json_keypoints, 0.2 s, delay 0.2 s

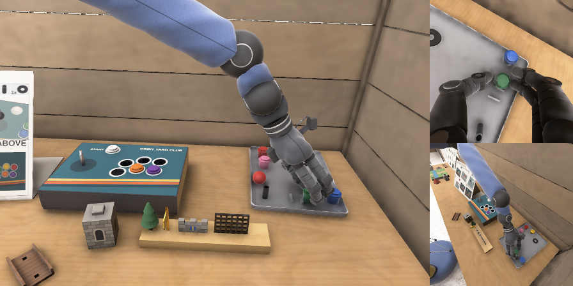R 102 -1020 37, -36 -39 -85, -89 41 19, 36, tips 0 -30 176, 15 28 178, -15 29 178. Base. Camera -149 -472 443, 65 -60 -47, -67 -74 3
{"arm": {"points": [144.8, -973.3, 139.0, 126.6, -1031.7, 32.1, 76.8, -1008.9, 42.7], "thumb": [0.0, -29.8, 176.1], "index": [15.2, 28.4, 177.6], "middle": [-15.2, 28.5, 177.7]}, "base": [0.0, 0.0, 0.000]}

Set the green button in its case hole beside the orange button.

{"arm": {"points": [143.9, -972.9, 139.3, 116.6, -1027.2, 34.3, 85.1, -1012.7, 41.0], "thumb": [0.0, -15.7, 173.0], "index": [15.2, 18.0, 175.6], "middle": [-15.2, 17.0, 175.2]}}
